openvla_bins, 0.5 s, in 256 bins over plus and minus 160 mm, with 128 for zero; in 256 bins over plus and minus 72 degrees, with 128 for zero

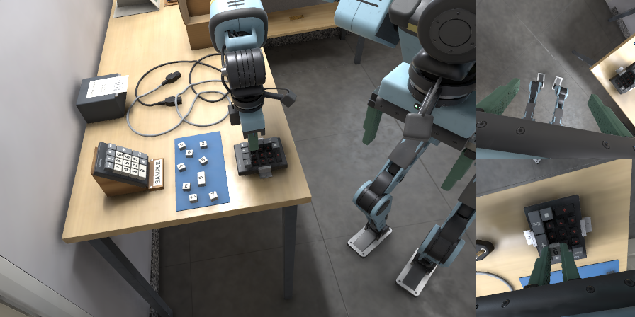R 35 -40 818, 10 63 77, 13 75 -64, 16. L 237 -3 482, 10 63 77, -68 -52 52, 110. Base. Camera 663, -10 -63 -77

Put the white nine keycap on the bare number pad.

127 134 137 128 128 128 0 128 128 128 128 128 128 255 128 128 128
